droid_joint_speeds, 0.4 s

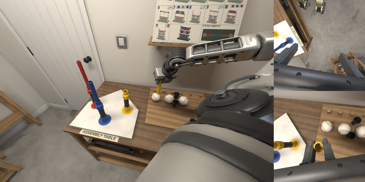R joints 42 113 -52 132 -112 59 69, 338 -464 279, 42 -28 -87, -54 -84 1, 20. L joints 160 40 -112 101 -35 107 -122, 292 177 570, 0 0 -100, 0 100 0, 110. Torso joints 484. Base. Head -43 40. Camera 102 -58 587, 56 -52 -64, -68 -73 0

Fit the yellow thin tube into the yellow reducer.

[-0.01, -1.04, 0.68, -0.16, -0.12, 0.95, -0.24, 0.99, 0.00, 0.00, 0.00, 0.00, 0.00, 0.00, 0.00, 0.00, 0.000, 0.000, 0.000, 0.000, 0.00, 0.00]
